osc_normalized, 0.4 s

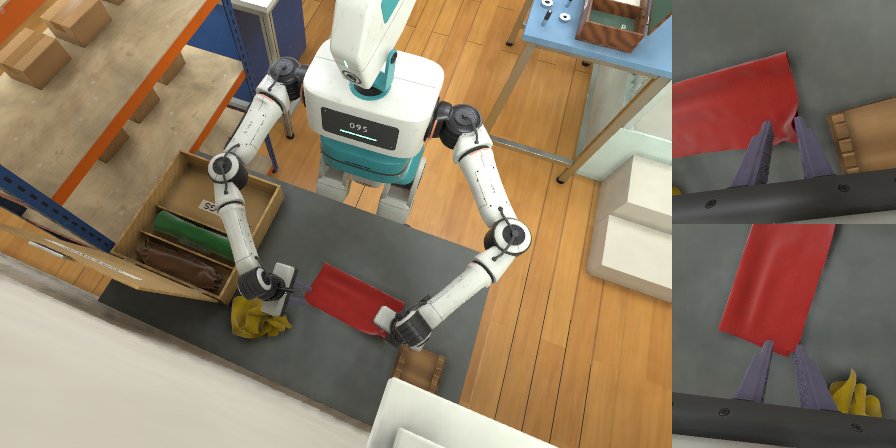R 531 -22 849, -24 29 -92, 97 4 -24, 30. L 538 231 850, -11 -16 -98, 21 96 -19, 30. Base. Camera 752 183 1983, -37 -16 -91, -35 94 -2

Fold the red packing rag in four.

[-0.055, -0.105, 0.226, 0.017, -0.190, 0.267, 0.35, -0.061, 0.035, 0.186, 0.099, -0.096, 0.116, 0.34, 0.000, 0.000, 0.000]
